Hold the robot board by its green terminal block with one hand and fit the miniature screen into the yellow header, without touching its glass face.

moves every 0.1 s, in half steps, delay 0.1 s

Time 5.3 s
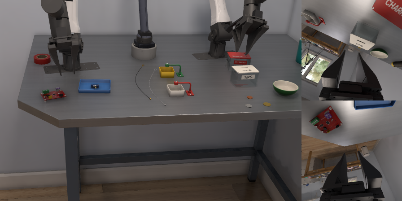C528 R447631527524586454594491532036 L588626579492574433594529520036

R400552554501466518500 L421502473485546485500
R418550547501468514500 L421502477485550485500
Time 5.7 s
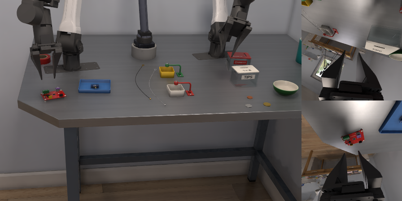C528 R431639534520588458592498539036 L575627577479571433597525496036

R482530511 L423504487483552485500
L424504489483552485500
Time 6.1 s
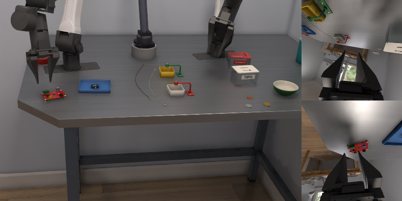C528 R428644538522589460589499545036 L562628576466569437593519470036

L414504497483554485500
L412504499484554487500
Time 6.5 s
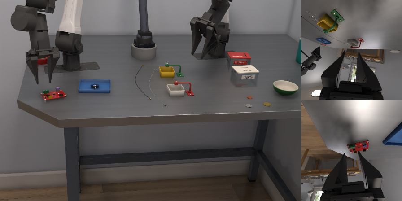C528 R428643537522589459589500546036 L549630578453569445582511445036

L402500512484548489500
L408500513484542489500
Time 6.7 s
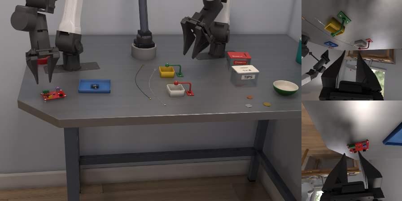C528 R428643537522589459589500546036 L541631579448569450574508434036

L424500513486530493500
L442498508
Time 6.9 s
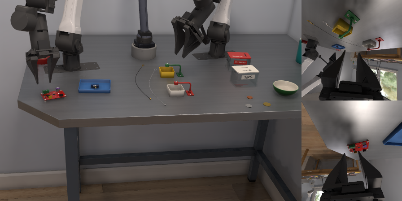C528 R428643537522589459589500546036 L534631581444569455566505425036

L464496501
L480494495
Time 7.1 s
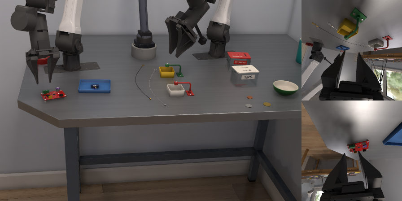C528 R428643537522589459589500546036 L529632583442569457562502421036

hold
hold
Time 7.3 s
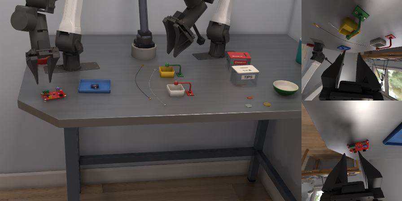C528 R428643537522589459589500546036 L528632583442569456561501421036

hold
hold
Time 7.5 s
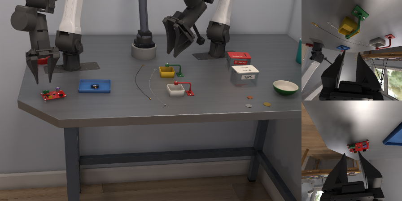C528 R428643537522589459589500546036 L528631583443569456562501421036

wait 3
R504508494498496500500
R506516492498492500500
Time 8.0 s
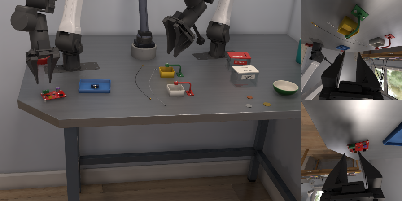C528 R428643537522589459589500546036 L528631583443569455562501421036

R508524488498490498500
R509528486496486498500
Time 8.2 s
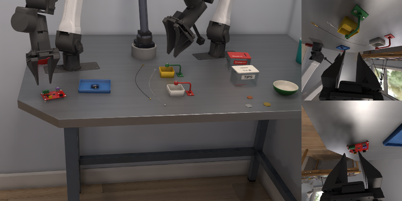C528 R428645537522589460588499547036 L528631583443569455562501421036

R507526484494486498500
R507522484
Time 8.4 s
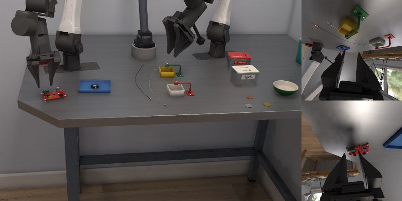C528 R429647537524589461587498549036 L528631583443569455562501421036

R503516486492490500500
R502512488
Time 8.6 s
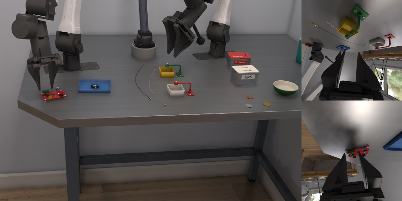C528 R430649536525589461586498551036 L528631583443569455562501421036

hold
hold
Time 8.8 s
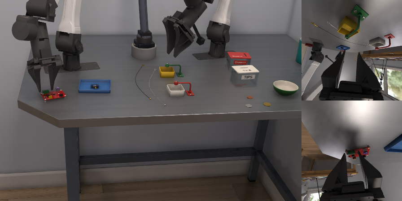C528 R430650536525588461585499552036 L528631583443569455562501421036

hold
hold
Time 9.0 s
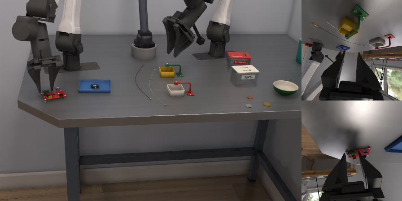C528 R429650536525588460585499553036 L528631583443569455562501421036

hold
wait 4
R502500496498498498493
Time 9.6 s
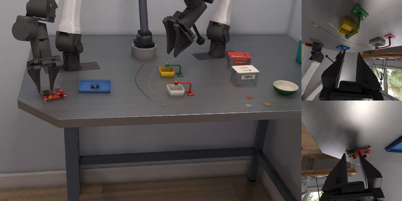C528 R429650535525588460585500553036 L528631583443569455562501421036

hold
hold
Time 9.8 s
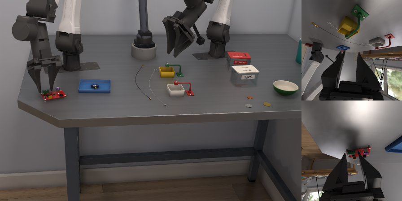C528 R429650536525588460585500553029 L528631583443569455562501421036

R502500496498496498493
hold
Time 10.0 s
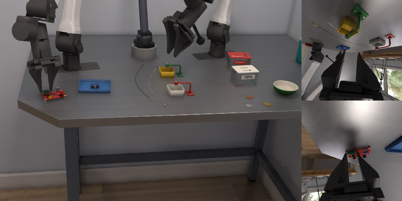C528 R429650536526588460585499553022 L528631583443569455562501421036

R502500496498496500493
hold
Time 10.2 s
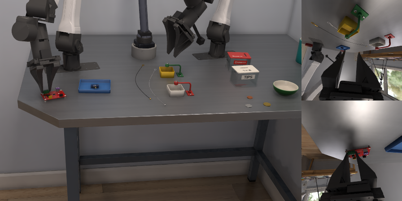C528 R429650536526588460585499553022 L528631583443569455562501421036

R502500496498498500493
hold
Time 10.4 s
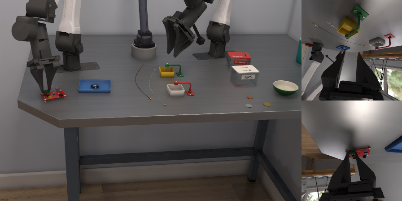C528 R430650535526588460585499553019 L528631583443569455562501421036

hold
R508484498498500500504
R518468497498504500500
R540454501500518500500
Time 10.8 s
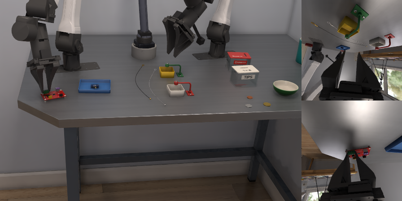C528 R430650535526588460584499554019 L528631583443569455562501421036

R560452506502534500500
R575460513506550500500
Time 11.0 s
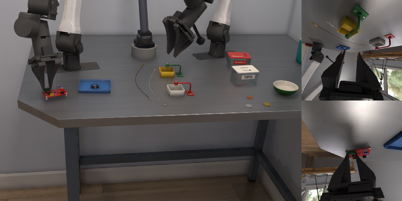C528 R432647534526587457584502554019 L528631583443569455562501421036

R577470515508562500500
R573478515510570500500
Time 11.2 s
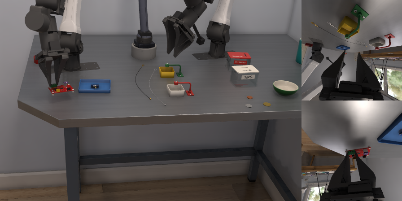C528 R438643534524586456586502551019 L528631583443569455562501421036

R564484512508576502500
R560488510506578502500
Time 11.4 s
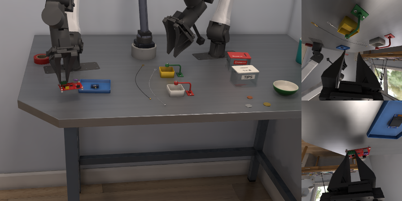C528 R445641535520587455591501541019 L528631583443569455562501421036

R558490508504578504500
R556494506504578504500
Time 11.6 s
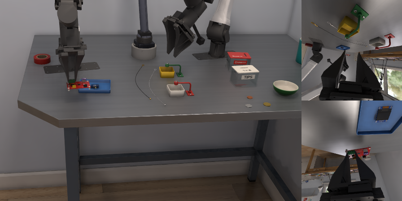C528 R451640536514588455596500529019 L528631583443569455562501421036

R554496504502578504500
R554498504502578504500
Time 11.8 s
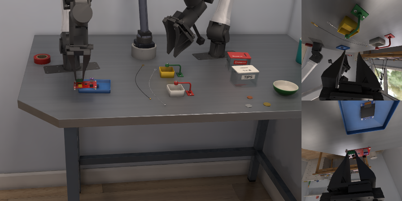C528 R457639536507589454599500516019 L528631583443569455562501421036

R554500506500578504500
R554502506500576504500
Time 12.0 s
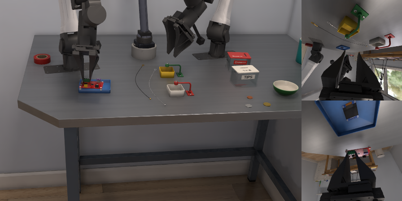C528 R462639537500589455600501502019 L528631583443569455562500421036

R554504508498576504500
R556506508498574504500
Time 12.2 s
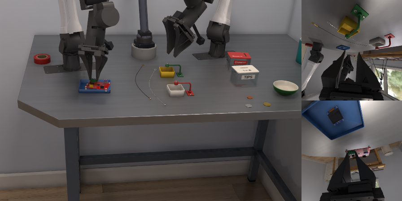C528 R467639537493590456599502487019 L528631583443569455562500421036

R558508510498574504500
R560512510498572504500
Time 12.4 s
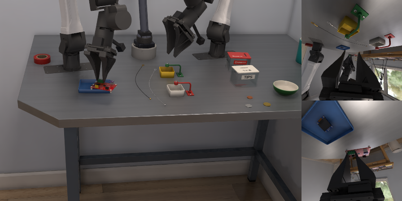C528 R473640537486590458596503473019 L528631583443569455562500421036

R562516512500572504500
R567524514500570504500
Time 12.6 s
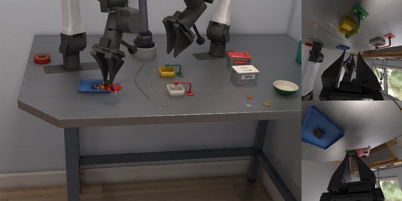C528 R478640538480590461591503460019 L528631583443569455562500421036

R569532514500568504500
R558536512498558504500
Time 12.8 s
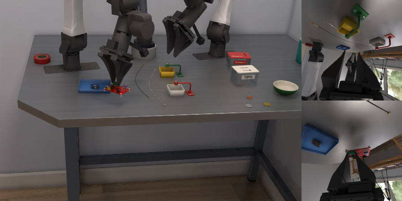C528 R484642538474590465585504447019 L528631583443569455562500421036

R544538508498548504500
R524532505
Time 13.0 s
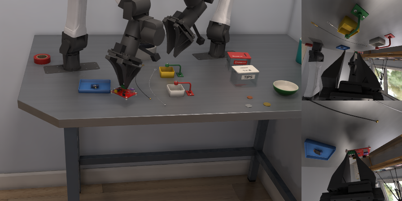C528 R490645539469590469577505437019 L528631583443569455562500421036

R512526504
R506518502
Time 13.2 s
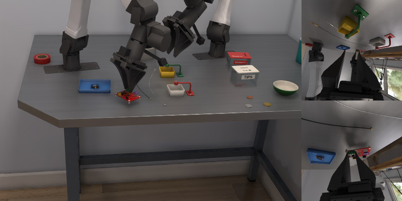C528 R493648539465589472571506430019 L528631583443569455562500421036

R504512500
hold
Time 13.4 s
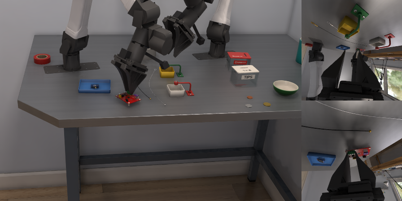C528 R493649540464589473569506427019 L528631583443569455562500421036

R502506500
hold
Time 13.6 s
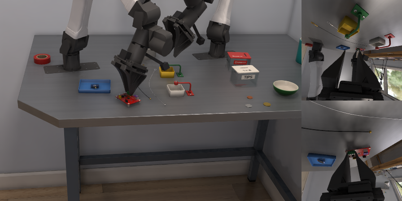C528 R493650540463589473568506427019 L528631583443569455562500421036

hold
R502502500498502498513
hold
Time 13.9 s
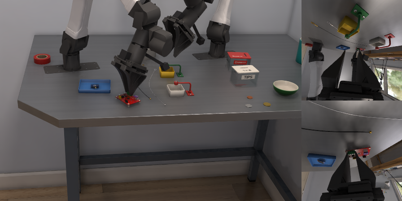C528 R493650540463589473568506427019 L528631583443569455562500421036

hold
hold
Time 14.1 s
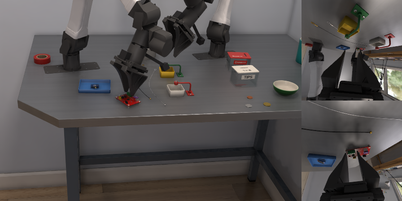C528 R493650540463589473568506427030 L528631583443569455562500421036

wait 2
R502492500502500498500
R500478500504496496500
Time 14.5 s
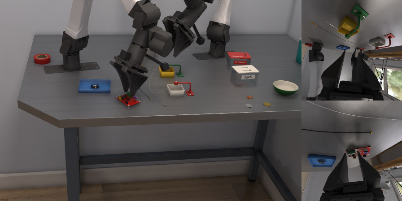C528 R493650540463589473568506427032 L528631583443569455562500421036

R494464504512486494500
R486456510520474491500
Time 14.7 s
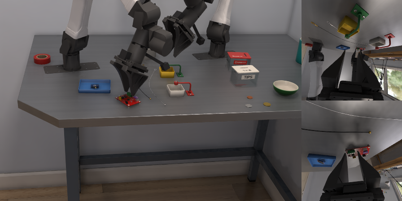C528 R493650539464589473567505426032 L528631583443569455562500421036

R475458519528464489500
R467466525534456489500
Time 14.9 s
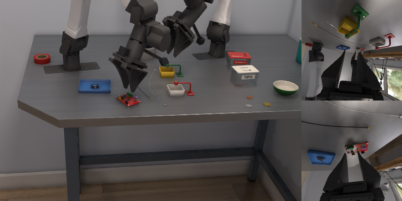C528 R492646539468591474570505429032 L528631583443569455562500421036

R461476531538450487509
R461486533540448487500
